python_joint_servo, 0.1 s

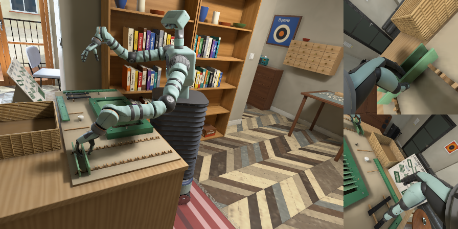R joints 77 17 -16 71 84 -113 32, 613 -24 301, 0 0 -100, 70 72 0, 81, tips 13 -10 103, 18 89 104, 3 90 105. L joints 19 60 9 58 72 -63 14, 477 673 48, 1 0 -100, -91 -41 -1, 19, tips 13 -24 104, 20 -55 105, 5 -55 105. Torso joints 255. Base. Camera 261 1429 600, -15 -90 -40, -99 11 13
right.servo_j([1.344, 0.296, -0.284, 1.234, 1.470, -1.968, 0.557])
right.gripper.move(0.081)
right.move_thumb(0.013, -0.010, 0.103)
right.move_index(0.018, 0.089, 0.104)
right.move_middle(0.003, 0.090, 0.105)
left.servo_j([0.329, 1.040, 0.157, 1.008, 1.262, -1.094, 0.248])
left.gripper.move(0.019)
left.move_thumb(0.013, -0.024, 0.104)
left.move_index(0.020, -0.055, 0.105)
left.move_middle(0.005, -0.055, 0.105)
torso.move(0.255)
base.move(0.000, 0.000, 0.000)

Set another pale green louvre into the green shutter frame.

left.gripper.move(0.009)
left.move_thumb(0.013, -0.028, 0.104)
left.move_index(0.020, -0.051, 0.105)
left.move_middle(0.005, -0.051, 0.105)
